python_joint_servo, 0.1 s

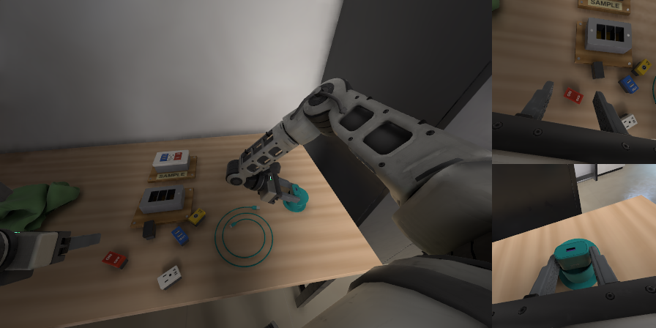R joints 90 22 -138 84 90 -104 -5, 372 -331 176, -35 -81 -47, -92 40 0, 46. L joints 25 59 -29 133 -126 80 28, 412 217 270, 49 -23 -84, -42 -91 0, 62. Torso joints 447. Base. Head -25 42. Camera 113 -34 627, 67 -32 -67, -43 -90 0
right.servo_j([1.569, 0.385, -2.410, 1.468, 1.570, -1.813, -0.084])
right.gripper.move(0.046)
left.servo_j([0.436, 1.032, -0.498, 2.319, -2.203, 1.393, 0.480])
left.gripper.move(0.062)
torso.move(0.447)
base.move(0.000, 0.000, 0.000)
head.move(-0.443, 0.733)

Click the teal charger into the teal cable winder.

right.servo_j([1.553, 0.402, -2.407, 1.466, 1.556, -1.757, -0.090])
right.gripper.move(0.036)
left.servo_j([0.454, 1.019, -0.505, 2.312, -2.202, 1.409, 0.479])
torso.move(0.445)
head.move(-0.440, 0.733)
